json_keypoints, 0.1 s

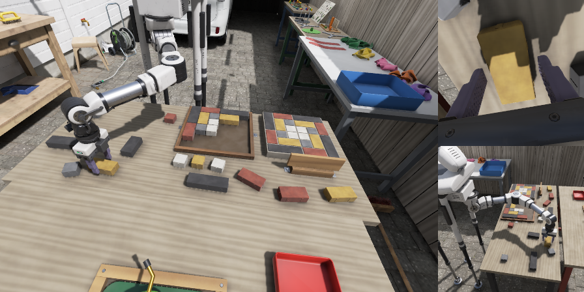R 861 -71 835, 0 -1 -100, -99 10 0, 64. Base. Camera 1328 365 1405, -74 -2 -68, -9 99 6
{"arm": {"points": [861.6, -69.7, 955.0, 902.7, -74.8, 834.9, 819.5, -66.3, 835.1]}, "base": [0.0, 0.0, 0.000]}

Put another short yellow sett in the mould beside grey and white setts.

{"arm": {"points": [861.4, -69.6, 954.3, 882.7, -72.8, 834.3, 839.4, -68.3, 834.4]}, "base": [-0.2, 0.1, 0.000]}
